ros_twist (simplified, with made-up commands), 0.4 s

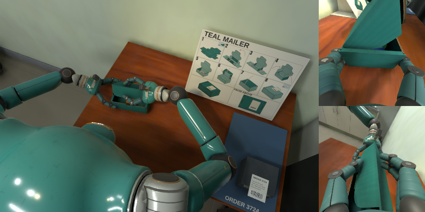R 424 55 874, -2 95 -31, 92 14 37, 38, tips 0 -28 145, 12 26 146, -12 28 146. L 434 123 783, 14 -90 -41, -99 -15 0, 111, tips 0 65 146, 12 -62 147, -12 -63 147. Base. Camera 22 -250 1644, 43 17 -89, 34 -94 -1

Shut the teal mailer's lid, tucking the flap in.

right_twist: {linear: {x: -0.018, y: -0.002, z: -0.047}, angular: {x: -0.20, y: -0.30, z: -0.11}}
right_gripper: {position: 0.024}
right_thumb: {thumb_x: 0.000, thumb_y: 0.002, thumb_z: 0.000}
right_index: {index_x: 0.000, index_y: 0.000, index_z: 0.000}
right_middle: {middle_x: 0.000, middle_y: 0.000, middle_z: 0.000}
left_twist: {linear: {x: 0.000, y: 0.000, z: 0.000}, angular: {x: 0.00, y: 0.00, z: 0.00}}
left_gripper: {position: 0.096}
left_thumb: {thumb_x: 0.000, thumb_y: 0.000, thumb_z: 0.000}
left_index: {index_x: 0.000, index_y: 0.000, index_z: 0.000}
left_middle: {middle_x: 0.000, middle_y: 0.000, middle_z: 0.000}
cmd_vel: {linear: {x: 0.000, y: 0.000}, angular: {z: 0.000}}
